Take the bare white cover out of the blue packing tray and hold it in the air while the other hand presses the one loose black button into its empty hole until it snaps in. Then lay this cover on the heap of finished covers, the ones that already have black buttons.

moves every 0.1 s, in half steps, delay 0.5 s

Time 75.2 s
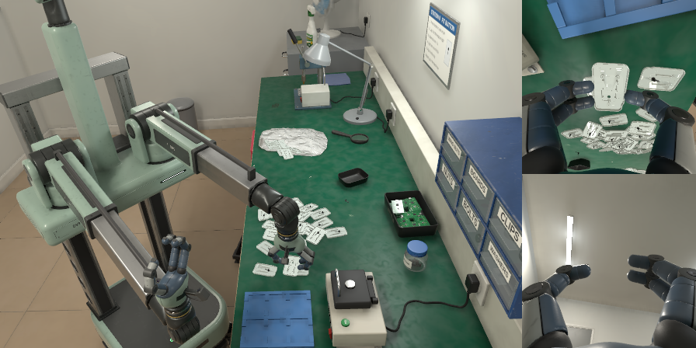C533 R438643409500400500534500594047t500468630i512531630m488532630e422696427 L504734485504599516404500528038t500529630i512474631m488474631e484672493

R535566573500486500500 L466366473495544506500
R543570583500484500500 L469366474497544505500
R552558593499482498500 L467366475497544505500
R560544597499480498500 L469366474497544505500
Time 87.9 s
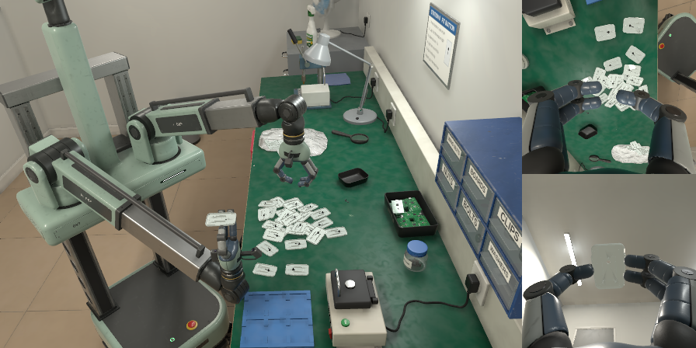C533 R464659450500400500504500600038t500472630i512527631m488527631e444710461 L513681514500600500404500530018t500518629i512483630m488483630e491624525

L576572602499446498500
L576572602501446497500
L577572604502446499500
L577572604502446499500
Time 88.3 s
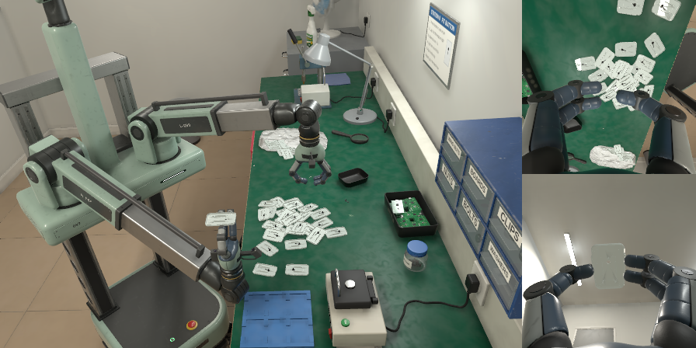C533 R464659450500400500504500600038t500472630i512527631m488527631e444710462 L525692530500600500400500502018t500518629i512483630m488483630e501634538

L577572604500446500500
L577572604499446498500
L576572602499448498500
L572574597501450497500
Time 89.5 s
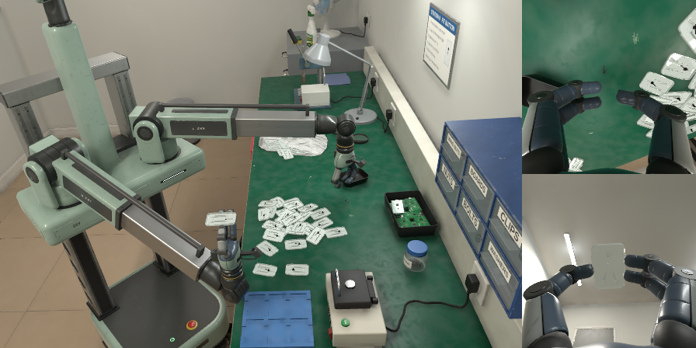C533 R464659450500400500504500600038t500472630i512527631m488527631e444710462 L559727574499600500429500429018t500518629i512483630m488483630e533663575

hold
hold
hold
hold
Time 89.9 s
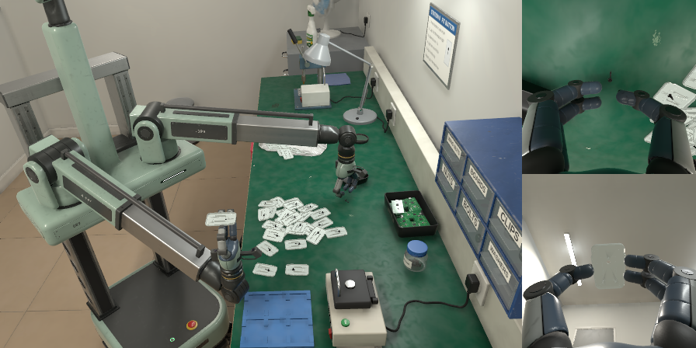C533 R464659450500400500504500600038t500472630i512527631m488527631e444710462 L560738576500600500431500427018t500518629i512483630m488483630e535673577

hold
R497500497 L499496498
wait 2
L499504498500504500500
L499510498500510500500
L499520498500514500500
L499526498500514500500
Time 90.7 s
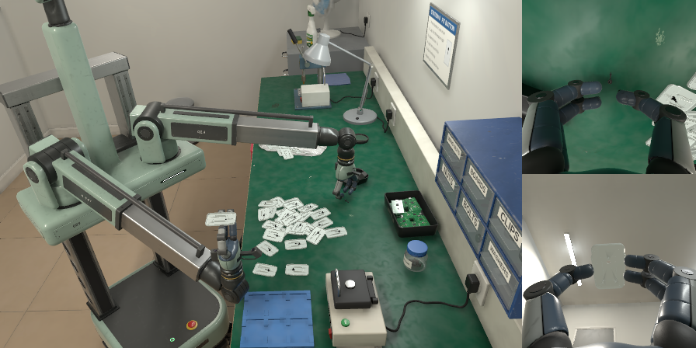C533 R464659450500400500504500600038t500472630i512527631m488527631e444710462 L560740576500600500431500428018t500518629i512483630m488483630e535675577

L499526498
L500520500
hold
L498504501
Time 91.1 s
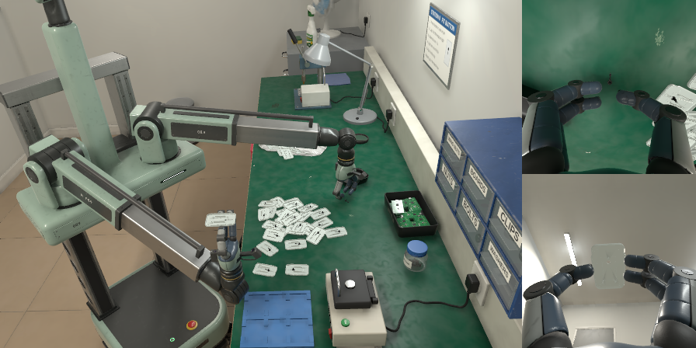C533 R464659450500400500504500600038t500472630i512527631m488527631e444710461 L560740575500600500430500429018t500518629i512483630m488483630e535676577

hold
hold
hold
hold
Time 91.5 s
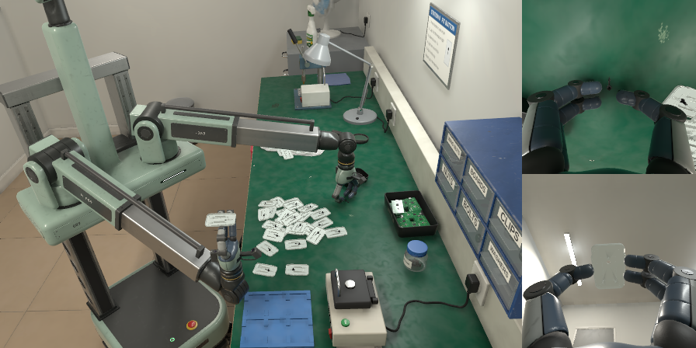C533 R464659450500400500504500600038t500472630i512527631m488527631e444710461 L560744575500600500426500433018t500518629i512483630m488483630e535679577

L499500498
L500502500
L500506500
L500506500
L500508500
L500508500
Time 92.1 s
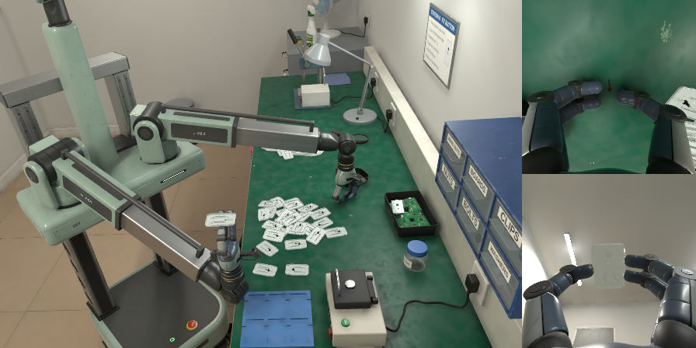C533 R464659450500400500504500600038t500472630i512527631m488527631e444710461 L560745575500600500426500433018t500518629i512483630m488483630e535680577

L500510500
L500498500
Li500500501m500500501
Lt500500501
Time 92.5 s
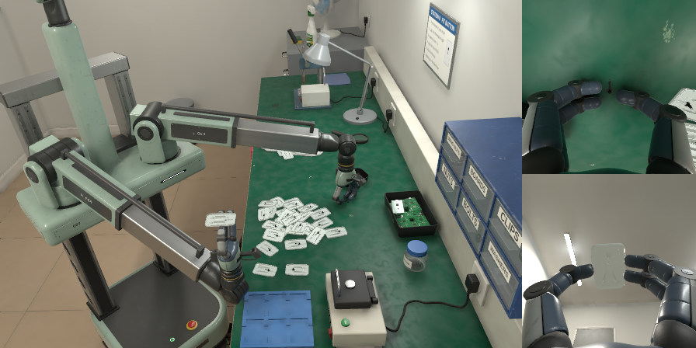C533 R464659450500400500504500600038t500472630i512527631m488527631e444710461 L560746575500600500426500433018t500518629i512483630m488483630e535681577

hold
L497498499
hold
Li500499501
L498496501
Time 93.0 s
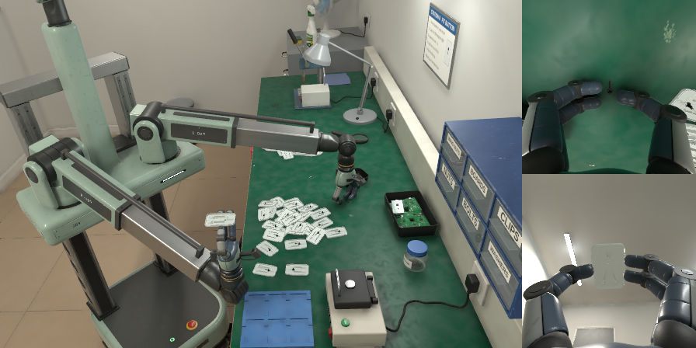C533 R464659450500400500504500600038t500472630i512527631m488527631e444710461 L560746575500600500426500433018t500518629i512483630m488483630e535681577

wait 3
L498496501
hold
Li500500499
hold
hold
L500496500
hold
hold
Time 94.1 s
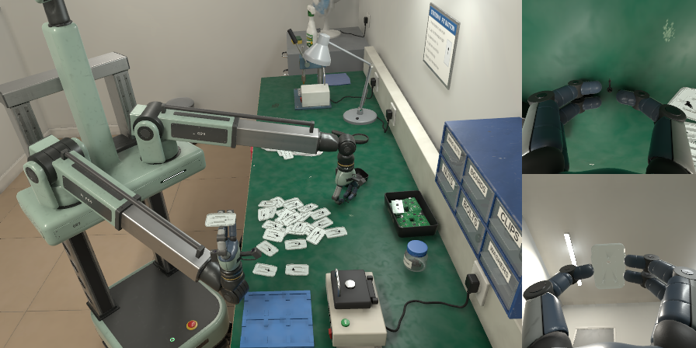C533 R464659450500400500504500600038t500472630i512527631m488527631e444710461 L560746576500600500426500433018t500518630i512483630m488483631e535680577

hold
L500498500
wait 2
Lt500495500i500505501m500505500
hold
Lt500495500i500505500m500505500
Lt500496500i500506500m500505500
Li500506500m500505500
Lt500497500i500505500m500505500
Lt500496500i500506500m500506500
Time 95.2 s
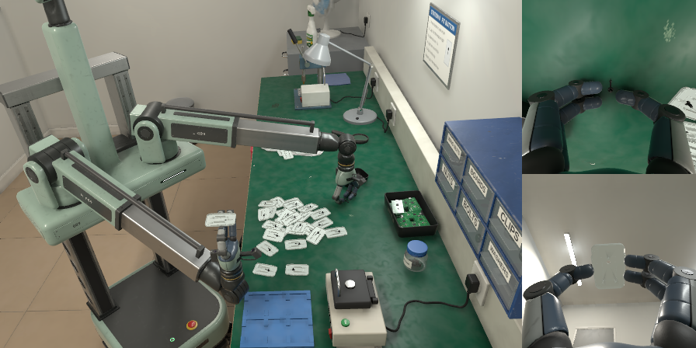C533 R464659450500400500504500600038t500472630i512527631m488527631e444710461 L560746576500600500426500433014t500516630i512485631m488485631e535680577

Lt500496500
Lt500500499i500501499m500501499
Lt500499498i500502498m500501499
Lt500498498m500501499
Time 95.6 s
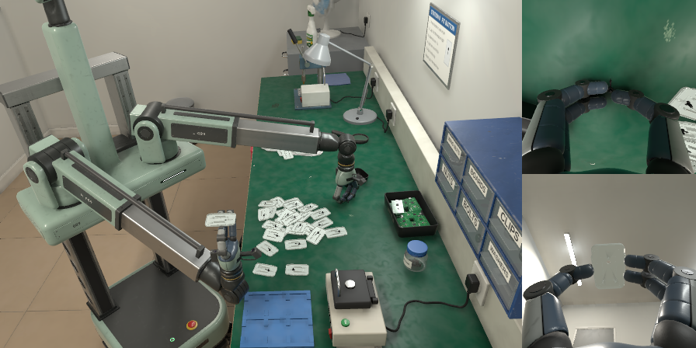C533 R464659450500400500504500600038t500472630i512527631m488527631e444710461 L560746576500600500426500433003t500511630i512491631m488491631e535680577

Lt500498499
hold
hold
L499494498
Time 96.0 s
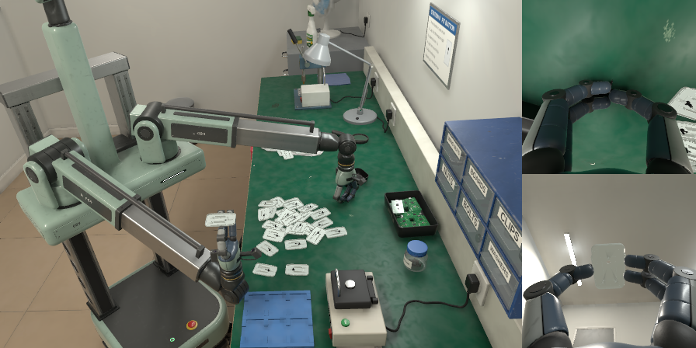C533 R464659450500400500504500600038t500472630i512527631m488527631e444710461 L560746576500600500426500433000t500509630i512494631m488495631e535680577

L499490498
L498476501
L497460499500502500500
L494438495500504500500
L489424485500510500500
L477418467500520500500
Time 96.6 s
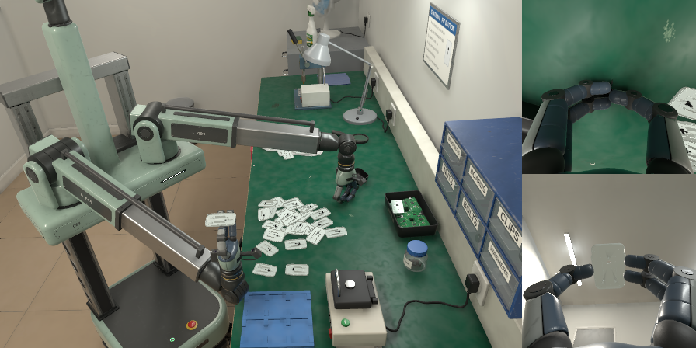C533 R464659450500400500504500600038t500472630i512527631m488527631e444710461 L560746576500600500426500433000t500509629i512494631m488496630e535680577

L464420451500532500500
L452426433500542500500
L444432423500548500500
L438436417500552500500
